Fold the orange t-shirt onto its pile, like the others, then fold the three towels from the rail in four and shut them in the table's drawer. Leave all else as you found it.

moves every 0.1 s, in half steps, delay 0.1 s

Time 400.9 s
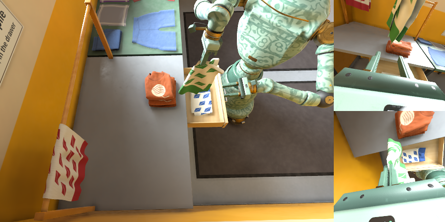C566 R536676389483595474498526597003e541664463 L574731387402521497497500600049e697722369

R499502502
hold
hold
hold
hold
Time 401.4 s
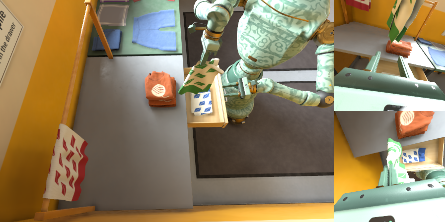C566 R535676389483595474498526597003e541664463 L574731387402521497497500600049e697722369

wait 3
L499500506
L498500514499500502500
L497500521
L497498523501500503500
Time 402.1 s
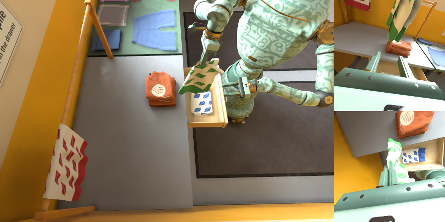C566 R535676389483595474498526597003e541665463 L574731389402520497497500600049e696724370

L497498523500500504500
L497498523
L496498520
L497500516499500502500
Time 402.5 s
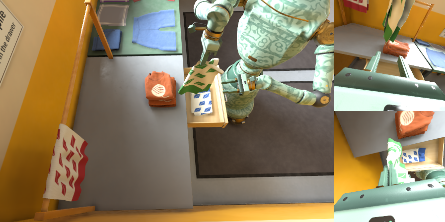C566 R535676389483595474498526597003e541665463 L573730394402518498497500600049e695727372

hold
hold
hold
L497500503500494500500
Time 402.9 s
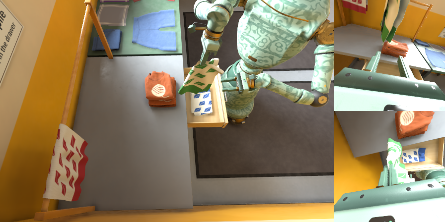C566 R535676389483595474498526597003e541665463 L573730395402517497497500600049e694728372

L491496505500486500497
L489494506500480500500e471524522
L486494507500476500500e464530528
L485494509500472500500e456538540
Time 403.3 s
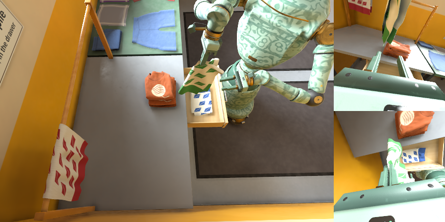C566 R535676389483595474498526597003e541664463 L570729396403518484484500599046e689733377

L483492508500470500495
L483490508499470502500
L483492510500468500497
L483492508500468500500
